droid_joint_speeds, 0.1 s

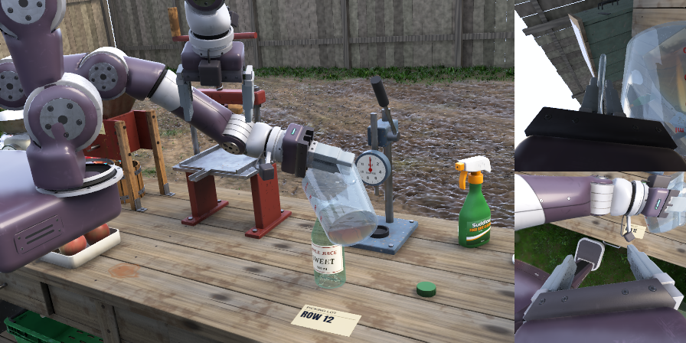R joints 42 -6 5 135 29 48 92, 294 -291 468, 26 25 -93, 46 -88 -11, 94. L joints -50 82 -3 52 -47 -33 98, 469 -442 329, 26 -93 -27, 37 35 -86, 14. Torso joints 940. Camera -445 -890 678, 77 55 -32, 55 -83 -11

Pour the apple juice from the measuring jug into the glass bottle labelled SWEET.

[0.00, 0.00, 0.00, 0.00, 0.00, 0.00, 0.00, 0.00, 0.01, 0.03, -0.01, -0.03, 0.00, -0.04, 0.04, 1.00, 0.000]
